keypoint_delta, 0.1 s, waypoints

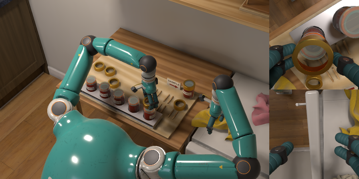R 279 1171 886, 0 100 0, 56 0 83, 63, tips 0 -41 146, 12 40 146, -12 40 147. L 18 1241 1080, 1 100 0, -39 1 92, 50, tips 0 33 145, 12 -34 147, -12 -34 147. Base. Camera 1383, -3 73 68, 100 4 0

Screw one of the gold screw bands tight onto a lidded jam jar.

R500500500498500497503500504t500500500i500500500m500500500 L500510499505499486496499513t500467487i500529492m500528492 B499500500
